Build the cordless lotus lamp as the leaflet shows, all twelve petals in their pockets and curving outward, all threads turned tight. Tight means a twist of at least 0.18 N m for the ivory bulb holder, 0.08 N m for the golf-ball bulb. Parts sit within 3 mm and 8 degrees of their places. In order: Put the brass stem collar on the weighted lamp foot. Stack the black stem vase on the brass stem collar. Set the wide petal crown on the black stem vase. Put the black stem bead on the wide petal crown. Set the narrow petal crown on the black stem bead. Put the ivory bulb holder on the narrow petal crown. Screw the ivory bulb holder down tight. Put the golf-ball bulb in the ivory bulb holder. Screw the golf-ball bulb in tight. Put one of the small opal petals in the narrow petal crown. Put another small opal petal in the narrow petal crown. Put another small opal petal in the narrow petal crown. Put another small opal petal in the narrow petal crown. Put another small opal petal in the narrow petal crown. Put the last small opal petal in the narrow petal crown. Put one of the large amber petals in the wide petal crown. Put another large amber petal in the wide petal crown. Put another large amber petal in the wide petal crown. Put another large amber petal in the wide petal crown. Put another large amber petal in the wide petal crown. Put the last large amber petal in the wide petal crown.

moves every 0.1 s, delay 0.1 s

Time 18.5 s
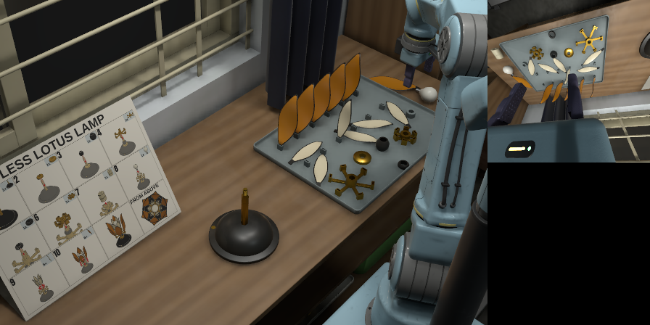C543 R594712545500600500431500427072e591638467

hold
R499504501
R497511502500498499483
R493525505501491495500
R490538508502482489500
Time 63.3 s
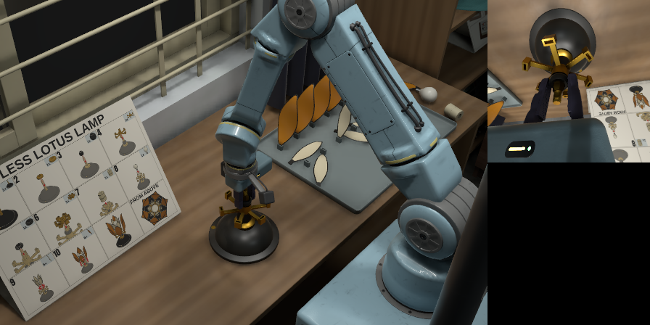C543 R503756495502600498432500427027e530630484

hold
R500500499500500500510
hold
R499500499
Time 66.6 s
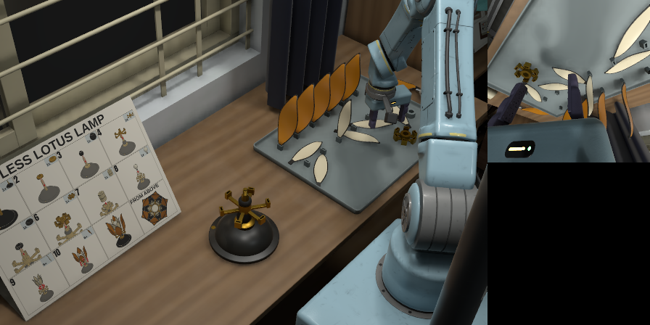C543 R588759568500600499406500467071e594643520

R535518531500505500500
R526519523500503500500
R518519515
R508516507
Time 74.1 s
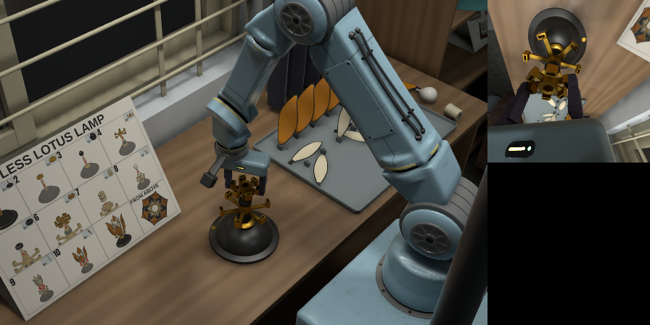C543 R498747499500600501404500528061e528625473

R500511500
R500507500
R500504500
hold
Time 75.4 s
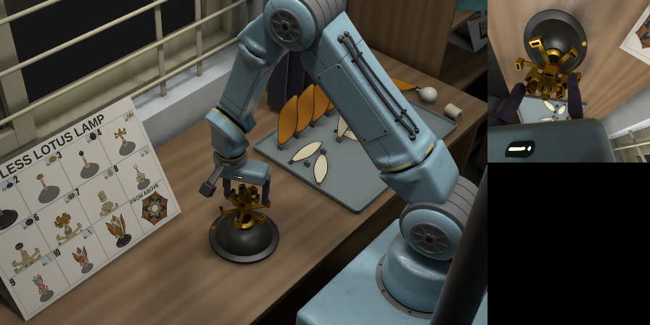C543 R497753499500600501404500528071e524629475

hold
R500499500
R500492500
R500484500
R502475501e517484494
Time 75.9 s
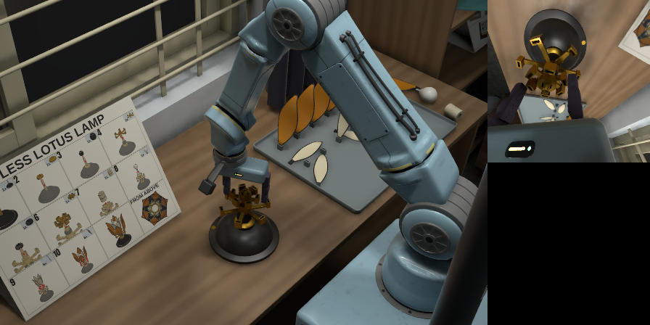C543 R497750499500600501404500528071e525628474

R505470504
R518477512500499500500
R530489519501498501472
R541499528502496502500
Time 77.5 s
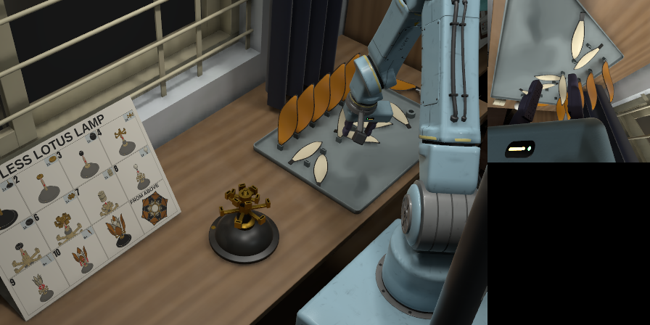C543 R568748548485597519402488485043e587625505

R550509534507491501500
R552509534507491501500
R551509535507491501500
R550509534507491501500
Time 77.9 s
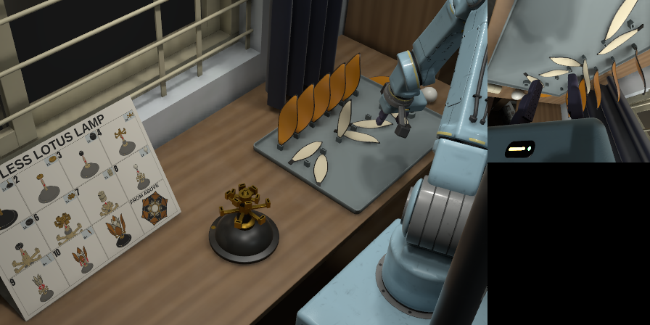C543 R590753563481595526405489470043e612634509

R550510533507492501500
R549510533507492500500
R549511533507492500500e550542494
R550512534507492500500
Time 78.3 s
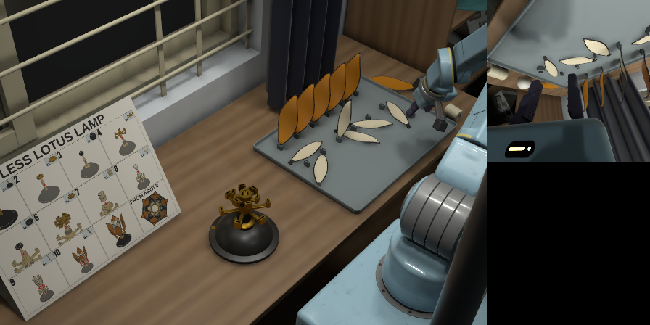C543 R612757578476591532411492456043e636648508

R551512534507492500500
R548512534507492500500
R548514532507493500500
R543515529505495500500
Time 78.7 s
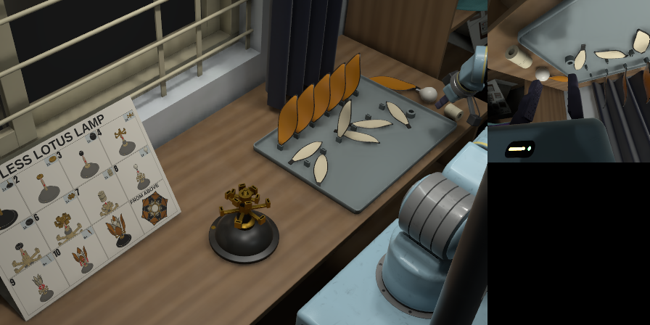C543 R634763593471588538417497444043e654670506

R534514523503497500500
R524515517
R516516511
R506514506501500499500
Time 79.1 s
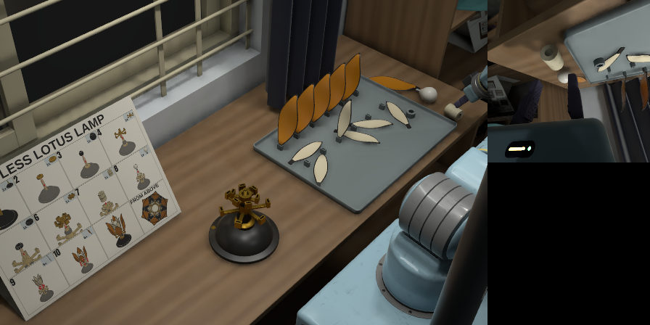C543 R648769602469586540420499441043e657688508

R501512502
hold
R499502500
hold
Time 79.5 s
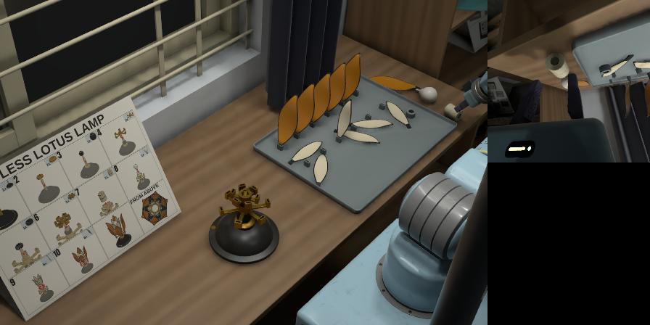C543 R649773603470586541420500441043e657693510

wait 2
R499504502
R498508504
R497513506499501500500
R497516507
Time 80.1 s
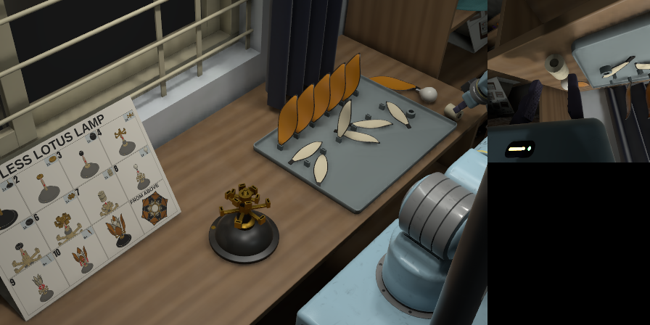C543 R648775604470586541420500441043e656695511

R495517507
R496513505
R498508503
R499505502
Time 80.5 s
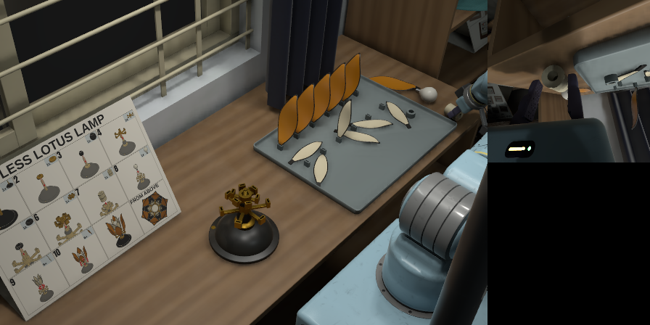C543 R647782607470587540419500441043e652701514

hold
hold
R500500500500501500494
hold
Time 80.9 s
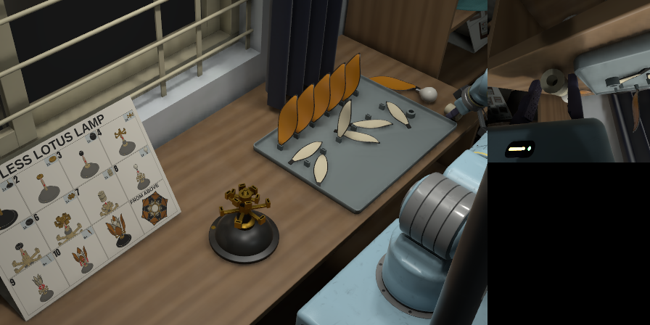C543 R646783607470587541419500441043e652702514

R501500501500500500500
hold
R500500500
hold
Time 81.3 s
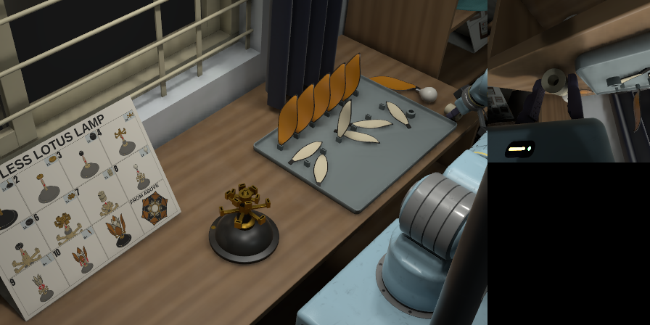C543 R647783608471586541419500442037e651702515

R500500500500500500463
hold
hold
hold
hold
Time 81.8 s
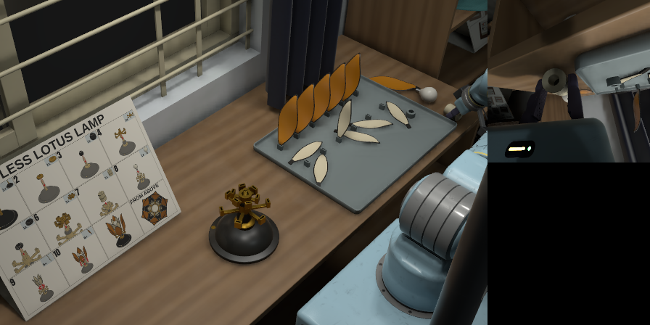C543 R647783608471586541419500442033e651702515

hold
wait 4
R500493500
R499484499
R494475495500500499500
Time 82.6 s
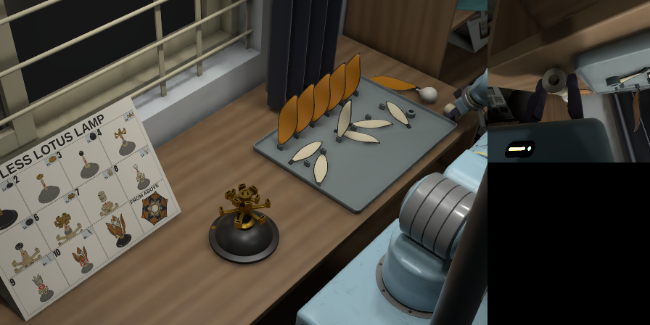C543 R646782608471587541419500442032e652701514

R487471490500499498500
R476474483500498496500e504457490
R468479476500498494500
R463481471499497490500
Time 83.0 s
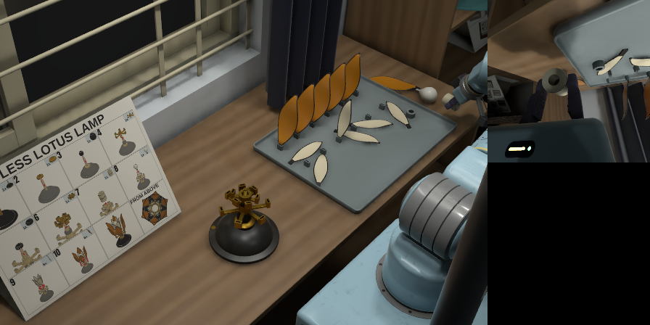C543 R640771603473587541419503441032e654686511

R458481468498495486500
R456482466497494484500
R457482465497494482500e429437512
R459483467496494483500e425448509
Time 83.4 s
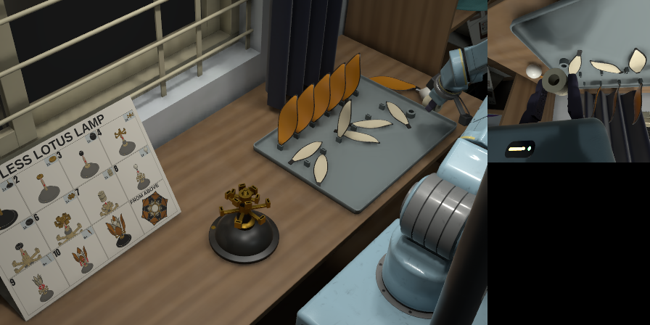C543 R623762589488592538425517436032e638657513

R459483468495494484500e425457504
R460483468495495484500e430466499
R459484468495494483500e433472494
R457484467495494483500e437477491
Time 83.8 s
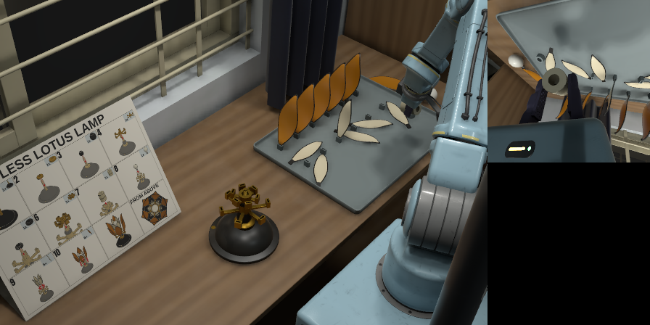C543 R606755574508594532437530429032e606638514

R456485466494494483500
R457485466493494483500
R455485464492494483500
R454485464492494483500
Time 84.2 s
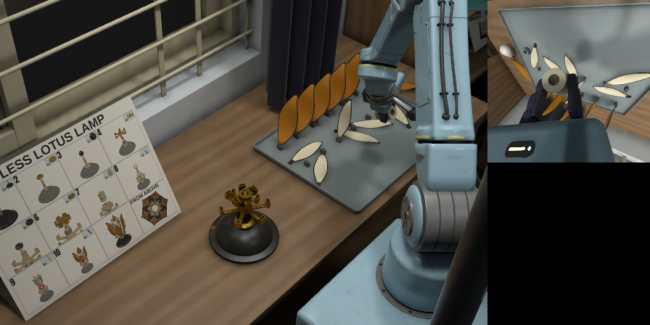C543 R587747558529592526452537421032e581628508

R453487464491494483500
R452487464490494484500e463500489
R453488463489495484500e464503491
R452489462488495484500e461506491
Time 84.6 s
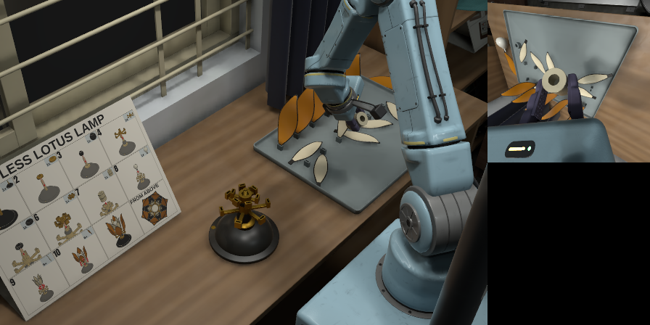C543 R567741542549585518469537412032e563625502

R452491463488496485500e460510492
R451492462488496485500e459513492
R451493462487496485500e459517493
R451495462487497485500e459520493
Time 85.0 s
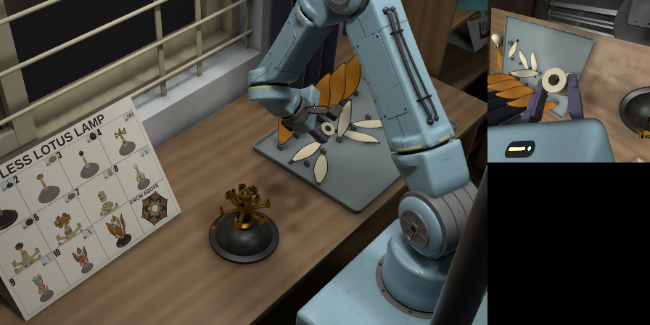C543 R547737525567574509482527405032e547628497

R451497461486497486500
R451499461486497487500
R453502463488498488500
R455504464490499490500
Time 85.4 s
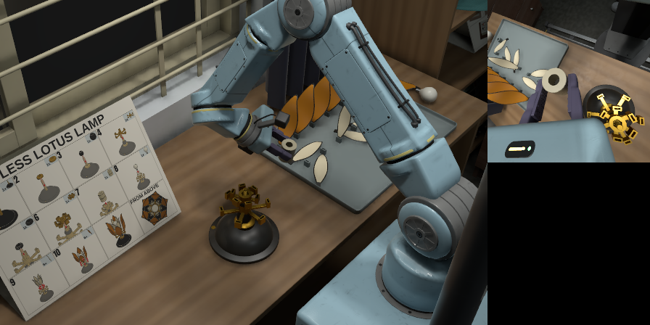C543 R526735509580559499491511401032e529638493

R462506470493500494500
R471507477496500497500
R481506486
R488504491e494508500
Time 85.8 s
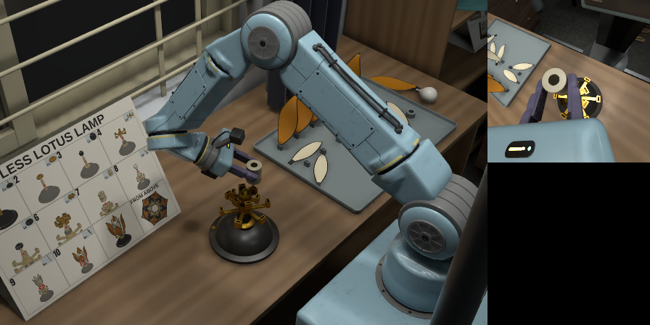C543 R509737495586550494493501400032e515648487

Re499504502
hold
R500500500
hold
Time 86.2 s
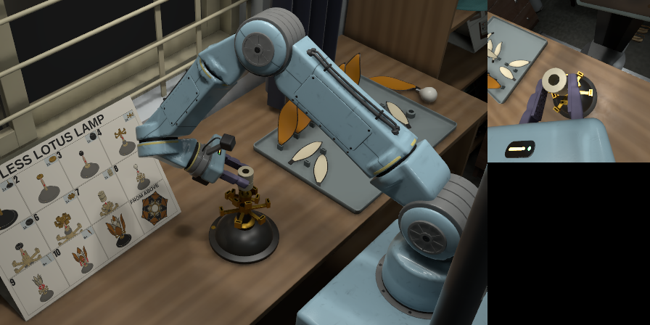C543 R506738493586550494493500400032e513650487

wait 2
R500502500500500499500
R500503500
R499504499
R499504499
